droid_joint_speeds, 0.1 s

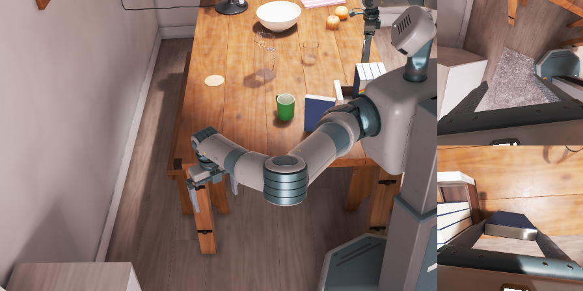R joints 104 43 -116 74 -76 76 -23, 745 -386 912, -1 0 -100, 77 -64 -1, 125. L joints 61 132 -73 125 104 -72 -5, 215 639 987, 2 -2 -100, 2 -100 2, 128. Torso joints 677. Base. Camera -779 989 2169, 69 -27 -67, -43 -90 -9

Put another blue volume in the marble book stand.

[0.26, 0.04, 0.07, 0.05, 0.06, 0.26, -0.02, 0.14, 0.01, 0.01, -0.01, 0.00, 0.00, 0.00, -0.01, 0.00, 0.001, 0.000, 0.000, 0.00]
